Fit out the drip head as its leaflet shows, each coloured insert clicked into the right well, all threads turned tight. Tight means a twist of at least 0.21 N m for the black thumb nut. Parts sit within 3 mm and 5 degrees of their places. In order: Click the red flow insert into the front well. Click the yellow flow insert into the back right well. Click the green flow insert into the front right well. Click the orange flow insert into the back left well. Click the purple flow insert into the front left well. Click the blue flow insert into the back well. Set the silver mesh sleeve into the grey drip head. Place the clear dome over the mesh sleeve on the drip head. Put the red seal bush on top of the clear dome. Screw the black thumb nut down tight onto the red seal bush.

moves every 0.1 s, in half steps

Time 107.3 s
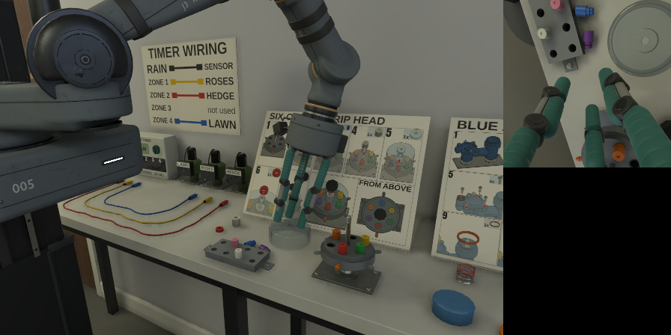C516 R515571410472596493519512597039e500459393

R474508511460590495500
R476508511459590492500
R474508511459590492500
R474506513457590488500
R474508513455588486500
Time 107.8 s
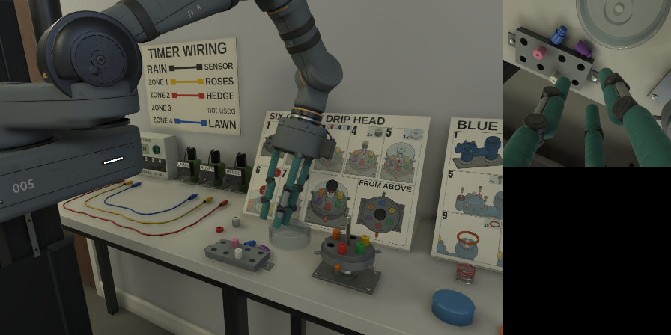C516 R508573413469593481584536540039e499461403

R474510511458586484500
R477512509458582482500
R479520507462572483500
R483530508470560486500
R489534507479538489500
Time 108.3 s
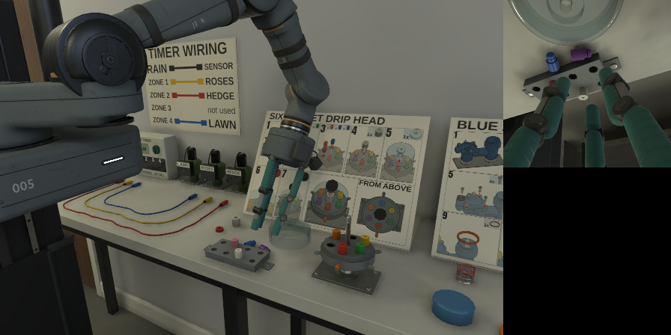C516 R502579415465590472591525467039e498467412

R494534503489518494500
R498520502496506497500
R500506500
hold
hold
